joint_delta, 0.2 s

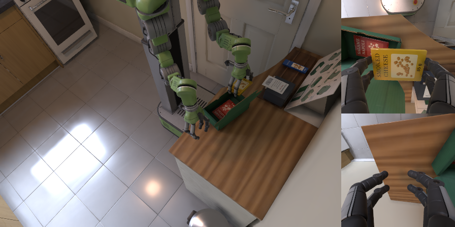R joints 28 -19 50 101 55 -142 -61, 441 -391 933, 33 -17 -93, 7 98 -16, 42, tips 18 -29 146, 18 29 147, -18 29 147, -18 -29 147. L joints -35 -9 66 65 113 152 56, 451 -45 924, 12 -3 -99, 7 100 -2, 110, tips 18 64 147, 18 -62 147, -18 -63 147, -18 63 147. Torso joints 690. Base. Camera 773 -762 1962, -42 31 -85, 75 64 -14

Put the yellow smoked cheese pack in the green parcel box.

R501500500500501500499500t500500500i500500500m500500499r500500500 L437603432430525480499486t500488502i500518502m500518502r500480503 B500500500
